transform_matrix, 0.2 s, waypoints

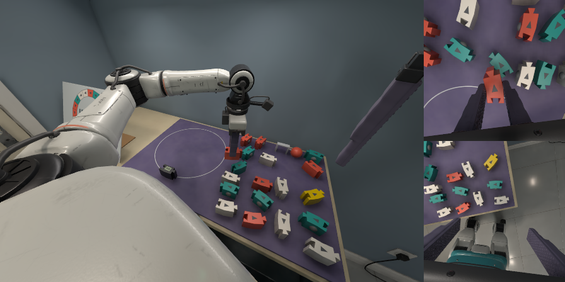R 371 -42 336, 0 0 -100, 0 -100 0, 128. L 459 287 113, 2 0 -100, -75 -66 -1, 32. Base. Head 46 40. Camera 129 61 486, 53 55 -64, 72 -70 0
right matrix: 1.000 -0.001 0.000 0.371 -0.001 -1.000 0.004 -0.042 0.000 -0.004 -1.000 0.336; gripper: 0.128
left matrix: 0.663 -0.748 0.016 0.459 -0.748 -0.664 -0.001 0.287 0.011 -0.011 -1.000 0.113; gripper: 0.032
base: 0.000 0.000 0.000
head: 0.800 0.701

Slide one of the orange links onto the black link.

right matrix: 1.000 -0.001 0.001 0.371 -0.001 -1.000 0.002 -0.042 0.001 -0.002 -1.000 0.336
left matrix: 0.650 -0.760 0.000 0.406 -0.760 -0.650 0.003 0.323 -0.002 -0.002 -1.000 0.114; gripper: 0.021
